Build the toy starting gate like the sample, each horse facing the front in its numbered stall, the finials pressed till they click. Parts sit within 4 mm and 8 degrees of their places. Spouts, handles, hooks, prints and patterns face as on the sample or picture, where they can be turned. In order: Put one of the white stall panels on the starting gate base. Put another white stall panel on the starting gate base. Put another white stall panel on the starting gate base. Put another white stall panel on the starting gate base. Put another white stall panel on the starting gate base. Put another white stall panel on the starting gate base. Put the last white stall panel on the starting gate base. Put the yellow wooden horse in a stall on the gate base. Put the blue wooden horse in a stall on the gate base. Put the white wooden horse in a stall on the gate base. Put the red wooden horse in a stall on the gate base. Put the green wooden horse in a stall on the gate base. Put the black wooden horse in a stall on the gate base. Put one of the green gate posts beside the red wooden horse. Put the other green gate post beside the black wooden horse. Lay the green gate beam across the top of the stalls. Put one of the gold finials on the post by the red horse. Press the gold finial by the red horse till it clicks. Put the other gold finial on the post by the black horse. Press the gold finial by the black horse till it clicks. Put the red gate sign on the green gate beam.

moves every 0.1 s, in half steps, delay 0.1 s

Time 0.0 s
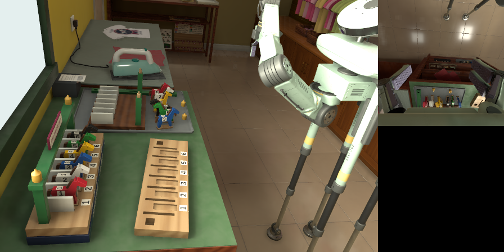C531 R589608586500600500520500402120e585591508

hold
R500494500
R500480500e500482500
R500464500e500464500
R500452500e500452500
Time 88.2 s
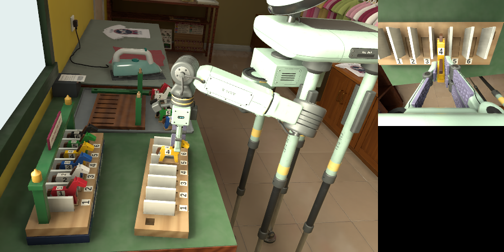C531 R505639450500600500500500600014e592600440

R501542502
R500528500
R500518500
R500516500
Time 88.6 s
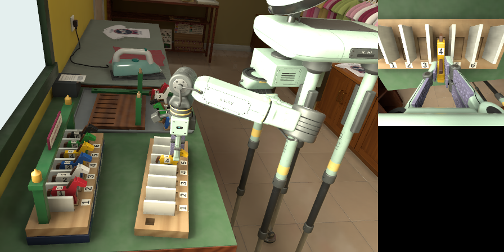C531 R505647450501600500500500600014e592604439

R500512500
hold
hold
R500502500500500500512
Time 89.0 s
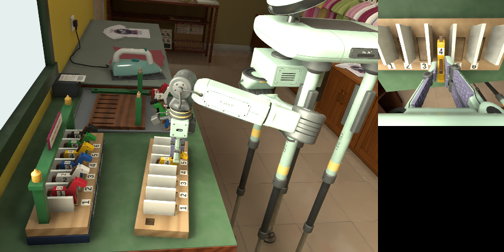C531 R505648450501600500500500600014e592605439

hold
R500502500
hold
hold
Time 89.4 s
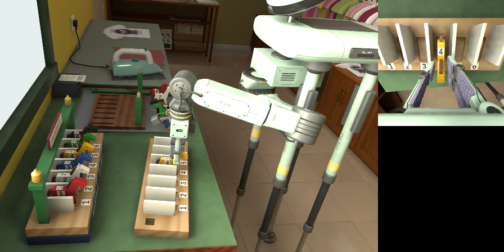C531 R505649450501600500500500600027e592605439

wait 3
R500482500
R498462501
R500432509
R499416521500498500500
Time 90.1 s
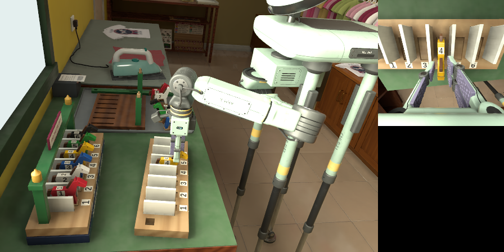C531 R505645450501600500500500600027e592603439

R497416550500492500500
R492434579500490500503
R489458600500488500500
R489476609500486500500e462472509
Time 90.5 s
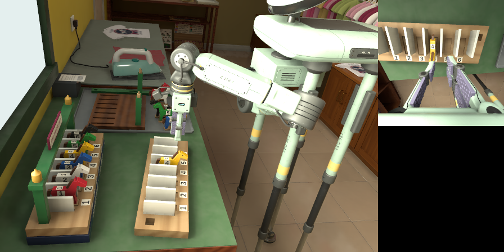C531 R504630459500600499496501600027e589593442

R491492612502484499500e451488503
R491502612502486499500e445492501
R489508613502486499500e433502498
R489512613503486501500e429496504
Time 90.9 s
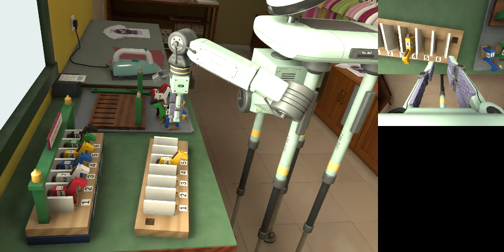C531 R502627482501600499486501599029e580589443

R489518613503484501500e431486512
R490520611502484499500e423490514
R491522612502486499500e412496519
R489526609503486501500e404508521
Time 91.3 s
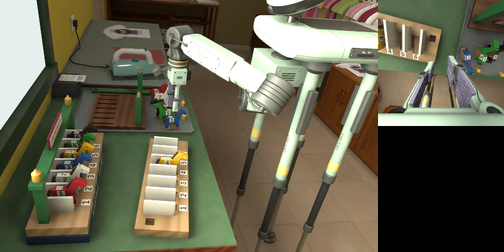C531 R500630505501600499475501597030e564586445

R491532604501486502500e400518522
R491536595503488501500e404522525
R494538567503492501500e435516521
R496532539
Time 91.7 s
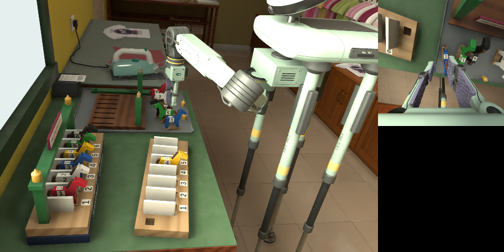C531 R497636526500600500467501594030e544589450

R500520515500498500500
R500508504
hold
R499500498
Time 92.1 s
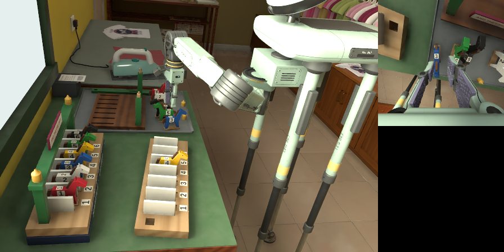C531 R497640531500600500464500593030e539589452

hold
hold
R502490499
R506482499
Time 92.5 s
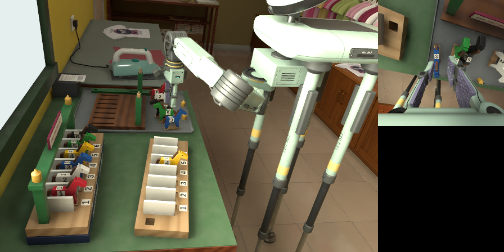C531 R497640531500600500465500594030e540589452

R522488499500498500500
R537502498
R538512496500496500500
R528514498
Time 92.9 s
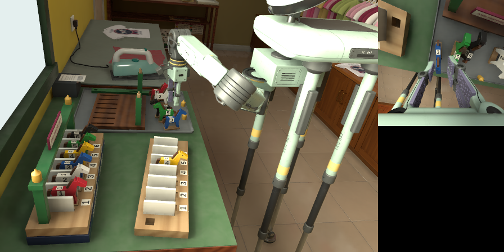C531 R501639531500600500464500593030e542588451

hold
R504502500
R500500500
hold
R500504500
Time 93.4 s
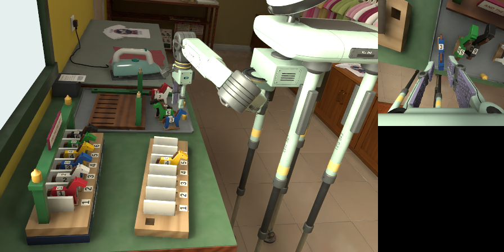C531 R505640531500600500463500593030e544589450

R500516500
R500530500
R498546501
R497552499
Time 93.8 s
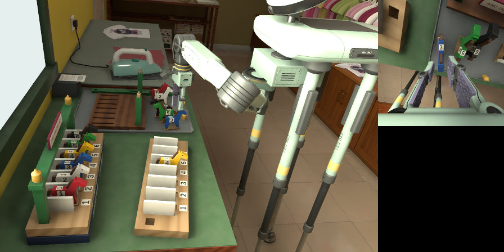C531 R505644531500600500463500593030e544590450

R500546500
R502532499
hold
R500506500
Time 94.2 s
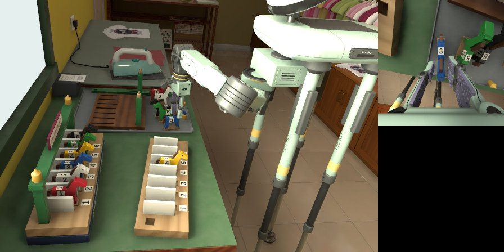C531 R504652531500600500463500593029e543592449

hold
R500500500500502500477
hold
hold
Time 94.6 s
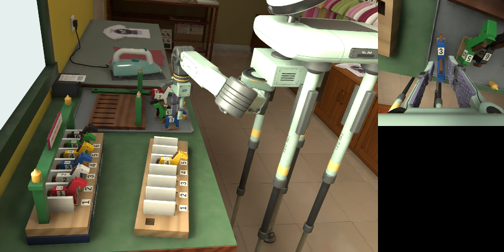C531 R504653531500600500463500593028e543593449

hold
hold
hold
hold
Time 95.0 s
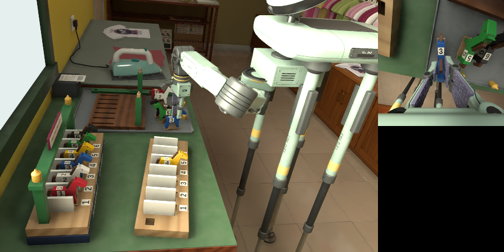C531 R504653531500600500463500593015e543593449

hold
hold
hold
R498482496e503504496
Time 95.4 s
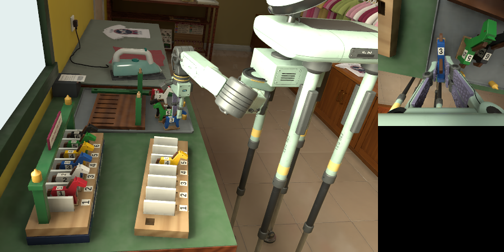C531 R504653531500600500463500593014e543593449

R499464489
R499444470500502500500
R501430446500506500500
R500428425500508500500
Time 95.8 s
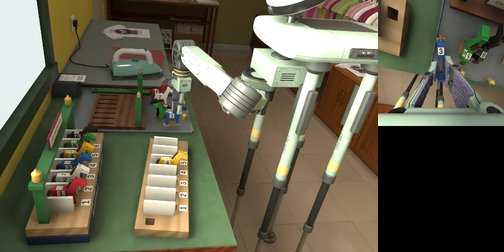C531 R504645527500600500464500593014e546593448

R501434411500510500500
R498442406499512498500
R500442401499512498500e574498483
R499446399497512499500e576488489
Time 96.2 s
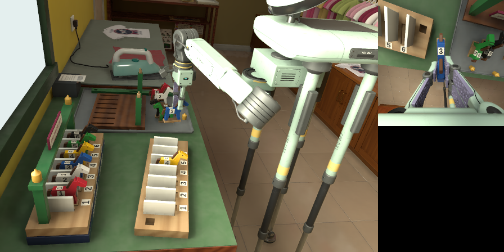C531 R504631509500600501472499596014e559596442

R501450398498512501500e579476499
R498454397498512501500e569482501
R500456396498512501500e563476508
R499456394498512501500e552482507
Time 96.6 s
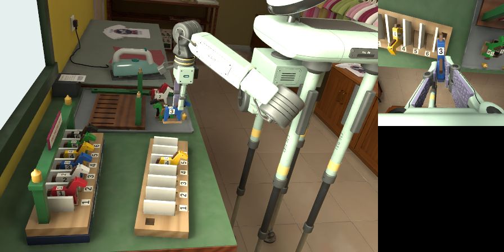C531 R505621488500600501480499598014e574593441

R500460392497512499500e548474513
R498466391498512501500e535486508
R498474391498512501500e523498502
R499488390498512501500e517506499
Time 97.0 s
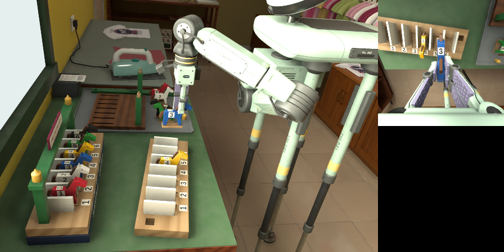C531 R505613466500600501488499599014e584589443

R499504390497512499500e518502500
R499532399497512499500e523500502
R498556410498510501500e525504502
R498580435498508501500e521524493
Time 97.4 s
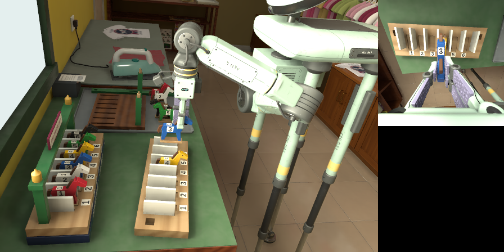C531 R505616445501600501497499600014e587590443

R498588459
R498578481
R497556495
R500526500
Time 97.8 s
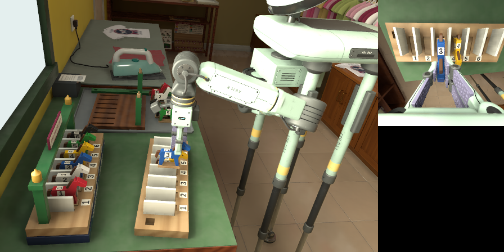C531 R505632437500600500499500600014e591596441

R500510500500502500500
R500500500
hold
R500502500
R500518500
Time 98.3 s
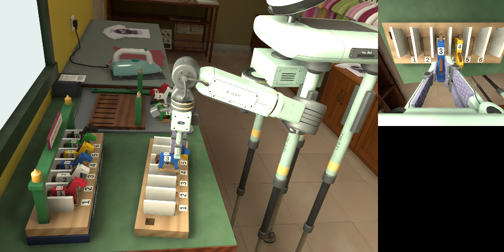C531 R505634437500600500500500600014e592598441

R500536500
R501548502
R501552502
R500542500
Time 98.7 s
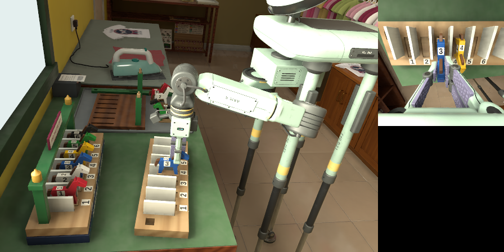C531 R505640437500600500500500600014e593601440

R498526501
R500518500
R500518500
R500512500
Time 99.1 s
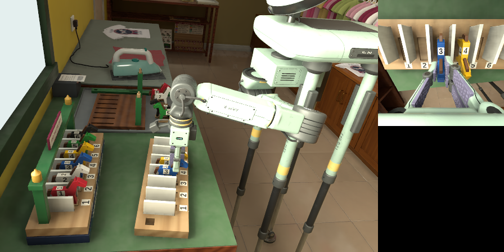C531 R505647437500600500500500600014e593604439

hold
hold
R500504500500500500512
hold
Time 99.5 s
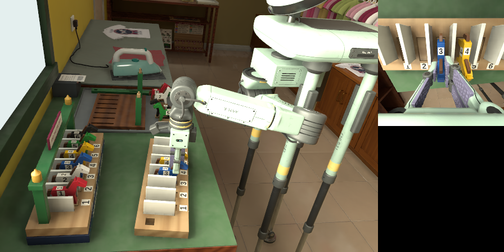C531 R505648437500600500500500600014e593605439

hold
hold
hold
hold
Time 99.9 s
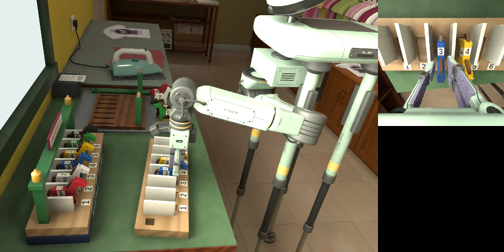C531 R505649437500600500500500600027e594605439

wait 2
R500480500
R499458503
R498428510
R498412523500498500500
R494414554500496500500
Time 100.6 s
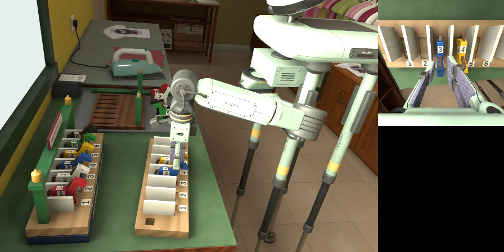C531 R505641438500600500500500600027e593601440

R491434586500496500503
R489460604500494500500
R488480612500494500500
R488494616502494499500e466484503
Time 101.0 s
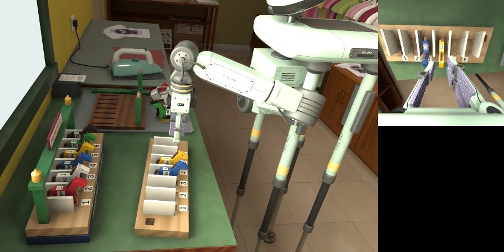C531 R503627453500600500497500600030e589592443

R488502620502494499500e454498497
R488506616502494499500e447502496
R488508620502494499500e437502498
R489508618502494499500e430498502
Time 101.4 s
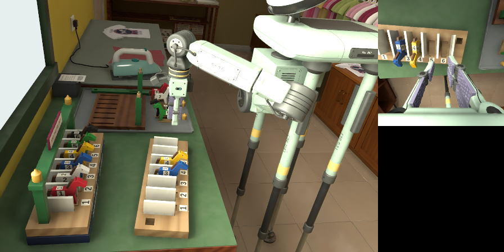C531 R501627477500600500493501600030e581589443

R488508616502494499500e433484512
R487508619503494501500e431472521
R489506618501494502500e417486521
R489506618501494502500e397506520
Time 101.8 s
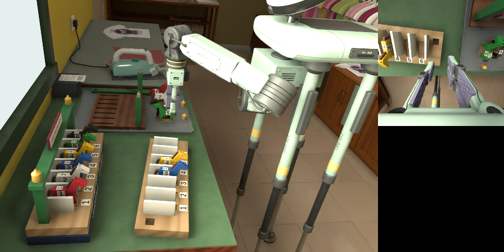C531 R498628500501600500488500599030e567586445

R488508616502494499500e392508528
R487508614502492499500e392504539
R487508619502492499500e389504550
R487508619503494501500e386512558
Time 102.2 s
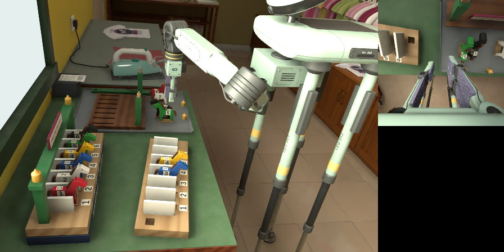C531 R495630524501600499484501599030e545586451

R487510619503494501500e393510568
R489510618503494501500e399512576
R489512618501494502500e407506585
R488516616501494502500e408518591
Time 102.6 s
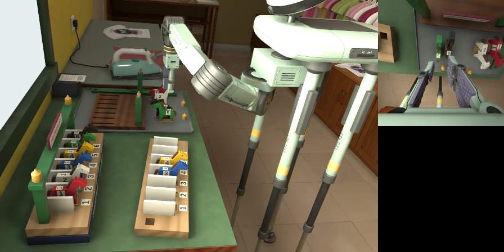C531 R493631548500600500479500598030e523587465

R487518614500494500500e421514592
R488522612502494499500e438504593
R489526604503494501500e447510589
R493530574e454532563
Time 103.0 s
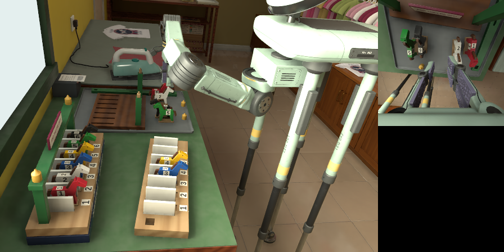C531 R490635572501600499475501597030e506589485

R494530545e468534539
R496520520501498502500e485518516
R498506505
hold
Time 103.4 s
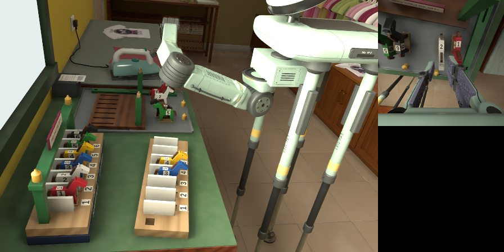C531 R489640583500600500473500596030e499594495

hold
hold
R500516500
R497532499500502500500
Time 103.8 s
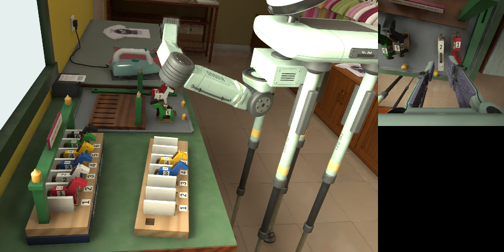C531 R489640583500600500473500596030e499594495

R497550499
R500554500
R502546499
R500532500
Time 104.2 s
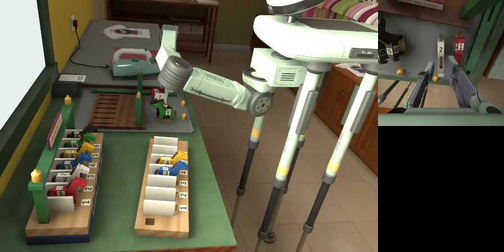C531 R489649583500600500474500596030e498597494

R500516500
hold
hold
R500498500500500500477
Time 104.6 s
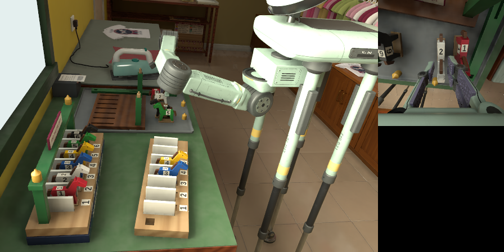C531 R489653583500600500474500596030e498599493

hold
hold
hold
hold
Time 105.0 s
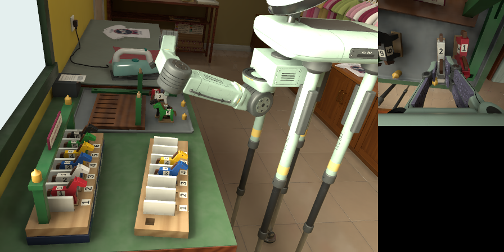C531 R489653583500600500474500596015e498599493

hold
hold
hold
hold
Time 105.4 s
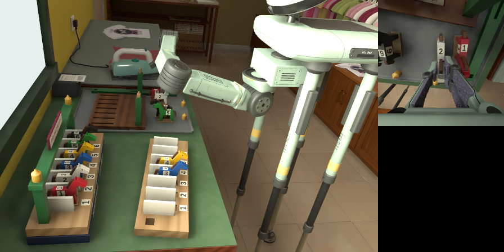C531 R489653583500600500474500596014e498599493

hold
R500482500
R499460498
R499428489
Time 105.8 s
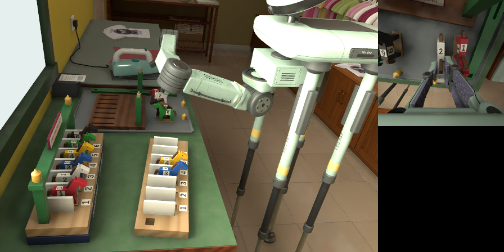C531 R489651583500600500474500596014e498598494

R501408478e518468487
R505400463500502500500
R506402446
R507410426499504498500
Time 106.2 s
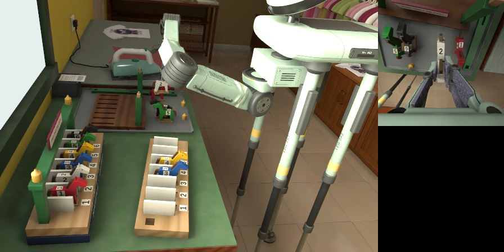C531 R489633578499600500474499597014e501592491

R508424413499504498500
R508438404499504498500e539500433
R509450396497506499500e540510430
R510460389497506499500e559500424
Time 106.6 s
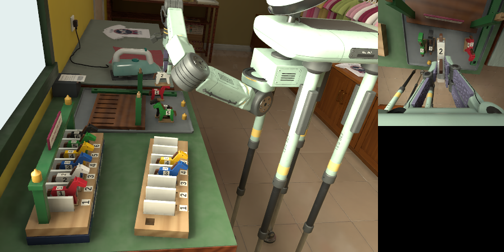C531 R491617560500600501477499597014e510589479

R511470387497506499500e576494421
R511476382499504498500e588490419
R509482383500506500500e593492426
R510488385500506500500e598494432
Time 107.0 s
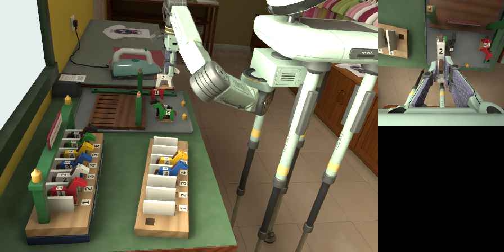C531 R494611537500600501481499598014e524588463

R511494382497506499500e594502441
R511494382497506499500e597502448
R509496381498506501500e601500455
R509496383500504500500e600498464
